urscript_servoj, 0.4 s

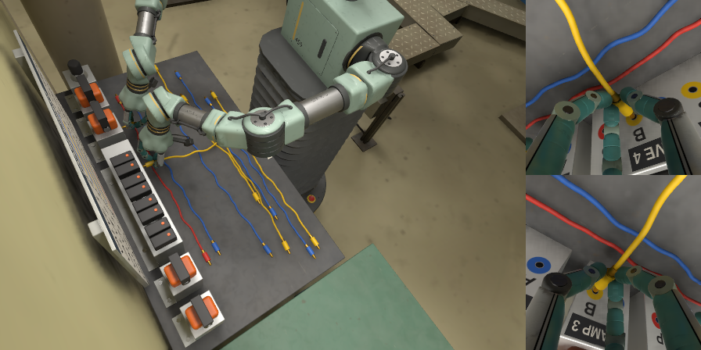R joints 88 29 -106 84 97 -75 -12, 620 -161 59, 27 2 -96, -7 100 0, 9, tips 0 -17 149, 8 6 147, -7 7 147. L joints 86 5 -104 66 104 -81 -5, 619 -10 58, 22 -2 -97, 6 100 -1, 8, tips 0 17 150, 8 -6 148, -7 -7 147. Torso joints 415. Base. Camera 725 536 962, -36 -33 -87, -83 53 15
servoj([1.5349, 0.5007, -1.8447, 1.4647, 1.6900, -1.3138, -0.2084]) # right
rq_move(240) # right
set_thumb([0.000, -0.017, 0.149]) # right
set_index([0.008, 0.006, 0.147]) # right
set_middle([-0.007, 0.007, 0.147]) # right
servoj([1.5049, 0.0842, -1.8067, 1.1547, 1.8073, -1.4209, -0.0883]) # left
rq_move(240) # left
set_thumb([0.000, 0.017, 0.150]) # left
set_index([0.008, -0.006, 0.148]) # left
set_middle([-0.007, -0.007, 0.147]) # left
set_torso([0.415])
set_base([0.000, 0.000, 0.0000])

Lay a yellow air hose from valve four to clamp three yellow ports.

servoj([1.5274, 0.4895, -1.8326, 1.4212, 1.6961, -1.3053, -0.2448]) # right
rq_move(255) # right
set_thumb([0.000, -0.005, 0.144]) # right
set_index([0.006, -0.002, 0.145]) # right
set_middle([-0.004, -0.001, 0.144]) # right
servoj([1.5002, 0.0762, -1.8029, 1.1254, 1.7855, -1.4094, -0.1078]) # left
rq_move(255) # left
set_thumb([0.000, 0.005, 0.145]) # left
set_index([0.005, 0.000, 0.146]) # left
set_middle([-0.005, 0.001, 0.145]) # left
set_base([0.000, 0.000, 0.0002])
